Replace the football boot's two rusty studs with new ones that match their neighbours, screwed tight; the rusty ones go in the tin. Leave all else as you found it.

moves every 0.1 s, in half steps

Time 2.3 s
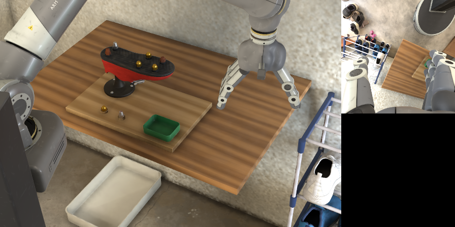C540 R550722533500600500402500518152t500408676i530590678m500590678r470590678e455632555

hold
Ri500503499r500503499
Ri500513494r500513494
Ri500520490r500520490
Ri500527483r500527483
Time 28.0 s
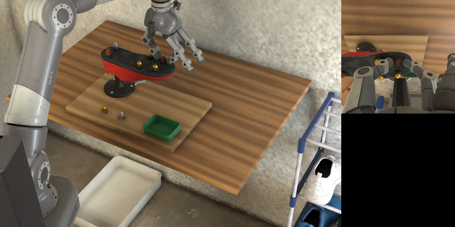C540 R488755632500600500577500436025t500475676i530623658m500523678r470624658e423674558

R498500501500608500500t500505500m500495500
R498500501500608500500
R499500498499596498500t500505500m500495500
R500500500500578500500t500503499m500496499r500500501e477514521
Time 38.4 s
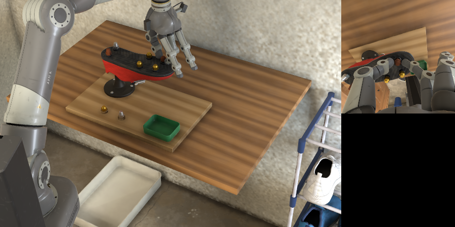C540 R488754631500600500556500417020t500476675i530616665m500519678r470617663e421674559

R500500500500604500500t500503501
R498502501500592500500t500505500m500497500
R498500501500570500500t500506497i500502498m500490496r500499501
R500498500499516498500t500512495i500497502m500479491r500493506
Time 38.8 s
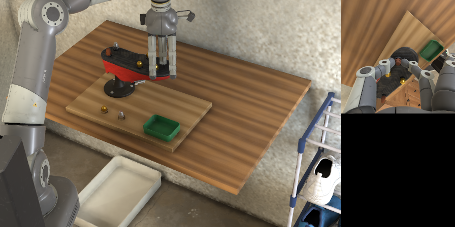C540 R487754631500600500500500400013t500480675i530622659m500516678r470623658e417676563

R500500500499460498500t500514494i500493506m500476489
R502498499500420500500t500512495i500492506m500479490r500492506
R503498501500398500500t500512495i500494504m500479491r500492506
R503498501500392500500i500495504m500480491r500492506
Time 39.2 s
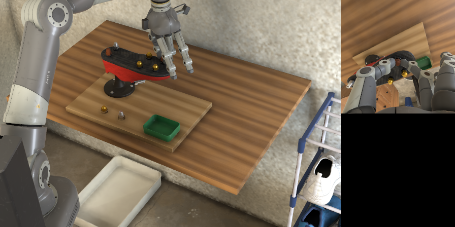C540 R488755631500600500559500419011t500481675i530611668m500515677r470613666e420675560

R501498502500392500500t500512496i500492505m500480492r500492505
R501498502500394500500m500481492r500492505
R501498502501396502500t500511496r500492505
R501498502501396502500i500495502m500482493r500492505
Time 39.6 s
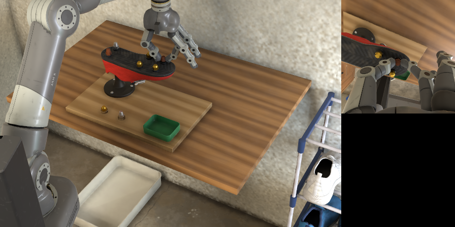C540 R488755631500600500598500479011t500481675i530605672m500515678r470605672e425673556

R501498502500398500500t500509496i500496502m500484493r500494503
R501498502500410500500t500504498i500500501m500493497r500500499
R501498502500424500500t500500499i500503499m500501500r500505497
R501498502500452500500t500499500m500502500
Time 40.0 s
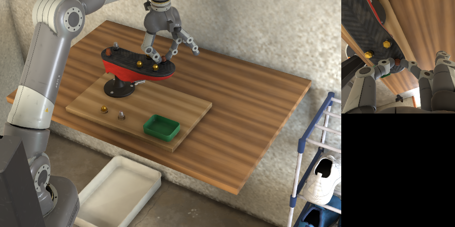C540 R488754632500600500586500550015t500478675i530604673m500516678r470603672e429672554

R500500500500482500500t500498500i500503497m500503500
Rt500497500i500503498m500504500
Ri500505497m500504500
hold
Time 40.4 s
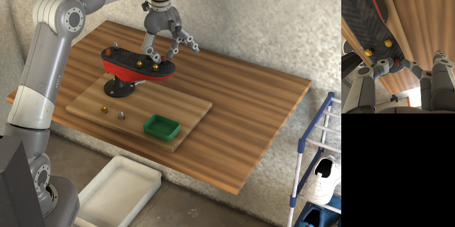C540 R488754632500600500584500554021t500476676i530602674m500520678r470605671e429672554

R500500500500522500500i500506496m500503500r500506496
R500500500500550500500i500511493r500512492
R499500498500574500500i500519486r500515490
R499500498500592500500r500512491
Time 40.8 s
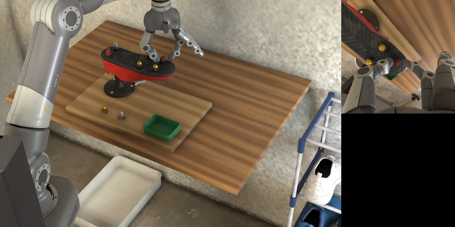C540 R488754632500600500598500522024t500475676i530611668m500523678r470616664e427672555

R501500497500602500500i500511491r500508494
R500500500500602500500t500499500i500505496r500505496
R498500501500602500500i500504497
R499500498500604500500r500501499
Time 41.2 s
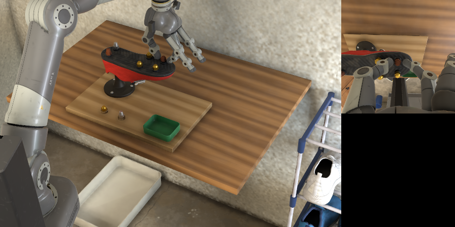C540 R488754631500600500578500438025t500475676i530624658m500523678r470624658e423674558

R499500498500604500500t500504500m500495500r500501499
R500500500499606498500
R500500500499600498500t500504500
R498500501500584500500t500504500m500495500
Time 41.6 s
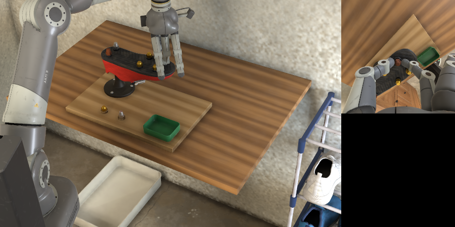C540 R488754631500600500520500402018t500478676i530623658m500519678r470625657e418676561

R500498500500544500500t500504500
R500500500500488500500t500501500m500501500
R500500500500442500500t500507497i500499500m500487495r500498502
R500500500500412500500t500516493i500496503m500473487r500494505
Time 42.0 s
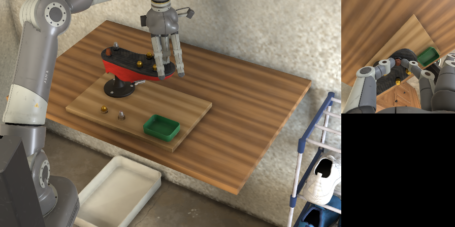C540 R488754631500600500529500404013t500480675i530621661m500516678r470624658e419676561

R502500499500400500500t500522490i500493506m500465482r500493506
R500498500500398500500i500494505m500468483r500492506
R500498500500398500500i500495504r500492506
R500498500500398500500i500495503m500470484r500492506
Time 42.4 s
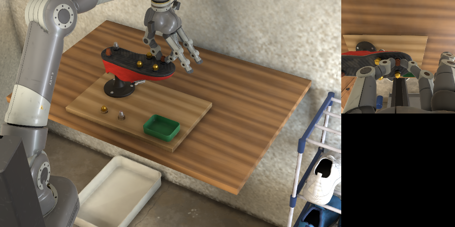C540 R488754631500600500584500445010t500481675i530613667m500515677r470615665e423674558

R502498499500398500500t500520491i500496503r500492505
R502498499501398502500i500496502m500470485r500492505
R502498499501398502500i500495503m500471485r500492505
R500498500500398500500i500497502r500492505
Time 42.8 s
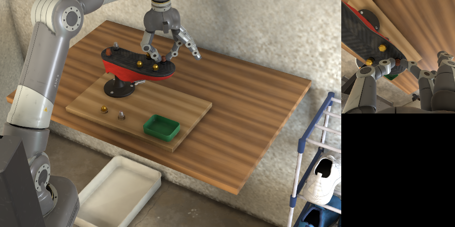C540 R488754632500600500595500531010t500481675i530606671m500515677r470604672e428672555

R502498499500406500500i500495503r500493504
R502498499500420500500t500519492i500496502r500496502
R502498499500444500500i500498501m500472486
R502500499500474500500i500498501r500498500
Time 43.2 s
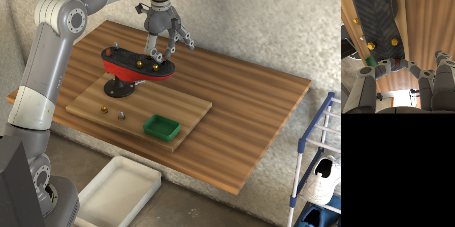C540 R488754632500600500567500575010t500481675i530602673m500515677r470599675e431672552

hold
Ri500498501r500497501
R502500499
R502498499
R502492499i500498501r500499501
R502490499
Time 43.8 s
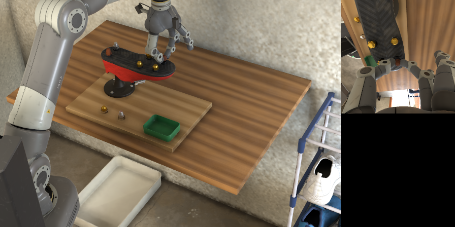C540 R488753632500600500566500575010t500481675i530600674m500515677r470595676e431671552

hold
hold
hold
R500486500
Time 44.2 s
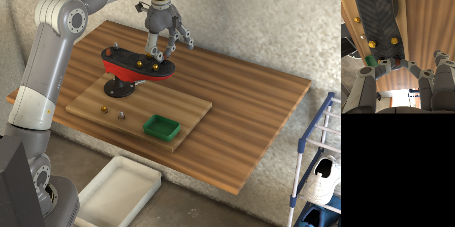C540 R488752632500600500566500575010t500481675i530599675m500515677r470595677e431671552

R499474498500498500500
R499478484500490500500
R500490468500476500500
R498494452500450500500
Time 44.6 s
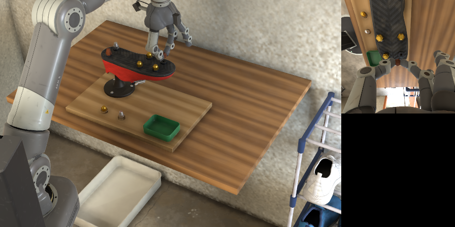C540 R488749627500600500555500584010t500481675i530599675m500515677r470595677e430669549

R496498440500430500500
R498498439500420500500
R500498445500418500500
R499500449498418501500
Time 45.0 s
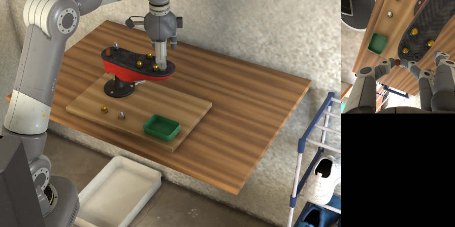C540 R487748614500600501497499600010t500481675i530599675m500515677r470595677e429662537

R497500450498420501500
R497500450498420501500
R497500448498420501500
R499502448500422500500
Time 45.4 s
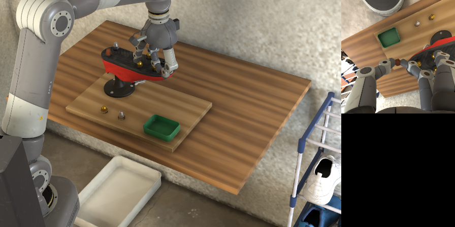C540 R487749603500600500439500579010t500481675i530599675m500515677r470595677e428657528

R499506448500428500500
R499518456498440501500
R499530466498456501500
R500542481500474500500
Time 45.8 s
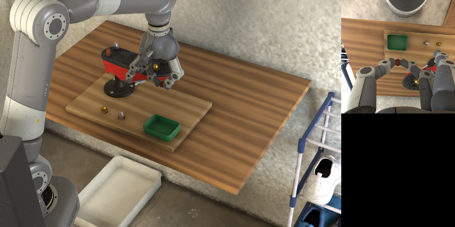C540 R487754594500600500412500548010t500481675i530599675m500515677r470595677e426655522

R499554490
R499574496
R500590500
R500590500500500500500
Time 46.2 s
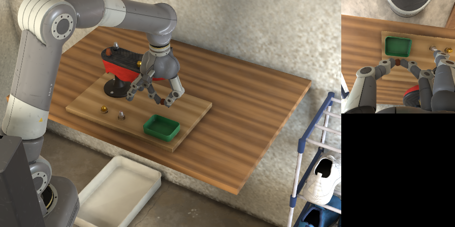C540 R487771593500600500411500546010t500481675i530599675m500515677r470595677e429657525

R500580500
R500560500
R499538498
R500516500
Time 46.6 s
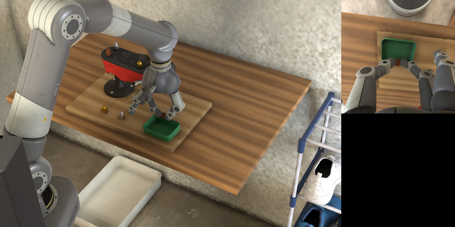C540 R487783593500600500411500546010t500481675i530599675m500515677r470595677e434660529

hold
R500500500
hold
R500502500
R499514498
R501526496
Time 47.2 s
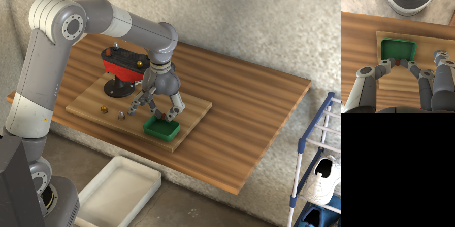C540 R487784593500600500411500546010t500481675i530599675m500515677r470595677e434660530

R501528496
R501524497t500515494i500499500m500479490
R499514498t500505498m500492497
Rt500499500i500501500m500501500
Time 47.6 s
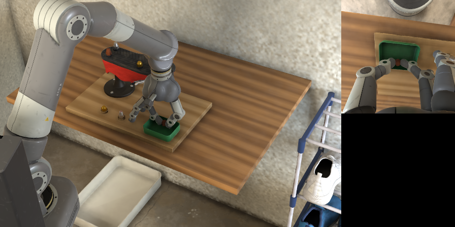C540 R487789592500600500411500546011t500481675i530598675m500516678r470595677e436661531

Rt500498500i500501500m500501500
Rt500497500m500502500
Rt500496500m500503500
Rt500493500i500512492m500507500r500514492
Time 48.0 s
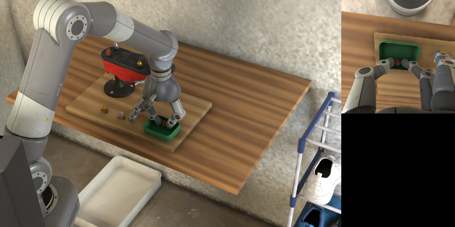C540 R487789592500600500411500546018t500478675i530599675m500519678r470595677e436661531

Rt500496500i500514491m500506500r500517491
Ri500515490r500516490
Ri500515489r500514490
Ri500511491r500511491
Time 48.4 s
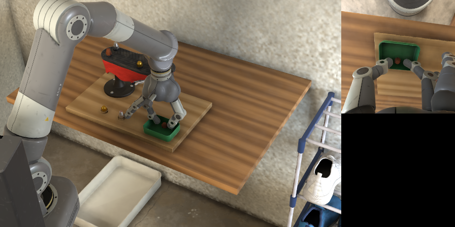C540 R487789592500600500411500546027t500474675i530617664m500524678r470614666e436661531

Ri500507494r500510492
Ri500504497r500506495
hold
hold
